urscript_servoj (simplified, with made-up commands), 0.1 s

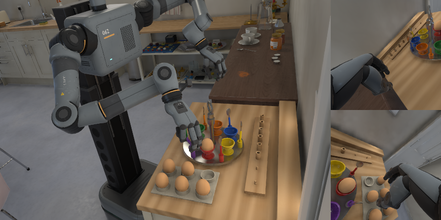R joints 27 42 -37 113 13 -98 69, 576 -229 138, -4 -10 -99, 90 -44 1, 58, tips 16 10 124, 27 84 125, 6 85 125, -13 40 66. L joints 65 92 -73 131 -126 56 -110, 460 197 162, 0 -1 -100, -100 0 0, 23, tips 17 -27 123, 25 -66 125, 6 -66 124, -13 -41 67. Torso joints 681. Base. Camera 971 -782 655, -56 66 -50, 81 57 -14
right: servoj([0.4700, 0.7335, -0.6478, 1.9664, 0.2213, -1.7018, 1.2020])
right: rq_move(101)
right: set_thumb([0.016, 0.010, 0.124])
right: set_index([0.027, 0.084, 0.125])
right: set_middle([0.006, 0.085, 0.125])
right: set_ring([-0.013, 0.040, 0.066])
left: servoj([1.1321, 1.5996, -1.2728, 2.2950, -2.1931, 0.9834, -1.9191])
left: rq_move(195)
left: set_thumb([0.017, -0.027, 0.123])
left: set_index([0.025, -0.066, 0.125])
left: set_middle([0.006, -0.066, 0.124])
left: set_ring([-0.013, -0.041, 0.067])
set_torso([0.681])
set_base([0.000, 0.000, 0.0000])

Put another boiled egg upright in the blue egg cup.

right: servoj([0.4633, 0.7573, -0.7195, 1.9119, 0.1943, -1.6544, 1.1849])
right: rq_move(99)
right: set_thumb([0.017, 0.009, 0.124])
right: set_index([0.027, 0.085, 0.125])
left: set_index([0.025, -0.067, 0.125])
left: set_ring([-0.013, -0.040, 0.066])
set_base([0.000, 0.000, 0.0005])
